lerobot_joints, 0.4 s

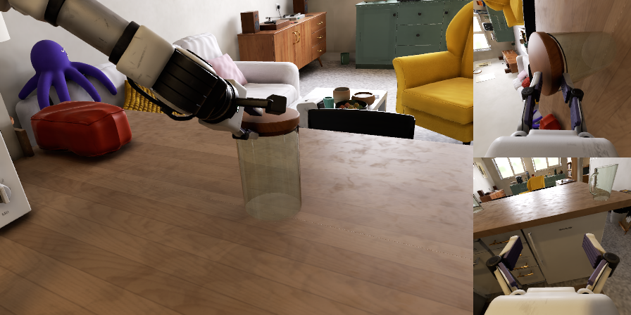R joints 111 43 105 99 -72 6, 582 -330 98, 76 64 -7, 63 -76 -14, 96. L joints 145 48 100 48 46 26, 607 647 213, 53 62 -57, -38 -43 -82, 33. Torso joints 746. Camera 450 4 460, 17 89 -43, 97 -24 -11
{"right_j1.pos": 111.2, "right_j2.pos": 43.2, "right_j3.pos": 105.4, "right_j4.pos": 99.1, "right_j5.pos": -71.9, "right_j6.pos": 6.1, "right_grip.pos": 100, "left_j1.pos": 144.5, "left_j2.pos": 48.1, "left_j3.pos": 99.7, "left_j4.pos": 47.6, "left_j5.pos": 45.9, "left_j6.pos": 26.3, "left_grip.pos": 34, "t1.pos": 745.8}

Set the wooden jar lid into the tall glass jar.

{"right_j1.pos": 111.2, "right_j2.pos": 43.2, "right_j3.pos": 105.4, "right_j4.pos": 99.1, "right_j5.pos": -71.8, "right_j6.pos": 6.1, "right_grip.pos": 100, "left_j1.pos": 145.1, "left_j2.pos": 48.2, "left_j3.pos": 99.7, "left_j4.pos": 51.6, "left_j5.pos": 44.6, "left_j6.pos": 23.6, "left_grip.pos": 34, "t1.pos": 745.7}
